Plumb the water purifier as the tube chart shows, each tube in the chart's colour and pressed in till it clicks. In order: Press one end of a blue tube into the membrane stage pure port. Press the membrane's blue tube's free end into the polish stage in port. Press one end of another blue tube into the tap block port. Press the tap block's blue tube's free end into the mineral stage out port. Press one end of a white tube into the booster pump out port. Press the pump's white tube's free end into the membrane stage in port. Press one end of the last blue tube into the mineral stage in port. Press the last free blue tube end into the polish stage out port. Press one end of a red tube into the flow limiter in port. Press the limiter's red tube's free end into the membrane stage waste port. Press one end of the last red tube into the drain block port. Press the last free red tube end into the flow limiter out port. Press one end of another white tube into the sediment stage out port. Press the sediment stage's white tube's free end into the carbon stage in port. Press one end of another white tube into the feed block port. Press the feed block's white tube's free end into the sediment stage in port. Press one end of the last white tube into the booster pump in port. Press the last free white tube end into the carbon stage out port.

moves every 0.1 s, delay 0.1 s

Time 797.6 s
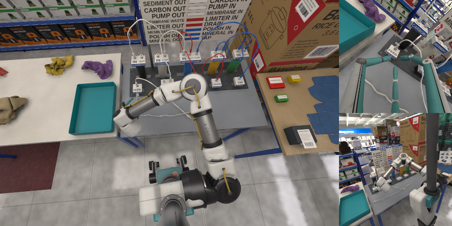C568 R442702357489555583598494517032t500477699i519511699m480511700e520613321

R499499499
R501500500500500499500
R507500502499500497500
R515502505497500495500
R524503508495501493500e523504508
R533505510493501490500e532508511
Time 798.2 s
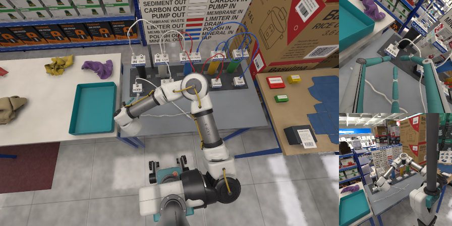C568 R444702358491556582598491517032t500477699i519511699m480511700e522612321

R542507512491500488500e541508512
R551509512489500486500e547508511
R558511511487499485500e553512510
R564513508484498484500e561515509
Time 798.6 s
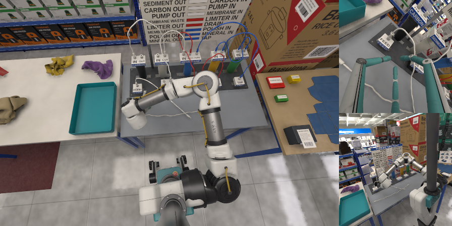C568 R457706362498564577596481518032t500477699i519511699m480511700e534615325

R568515505481497484500e566516506
R572516501479495485500e570516501
R573516496478494486500e573518497
R573517490477492488500e575520492
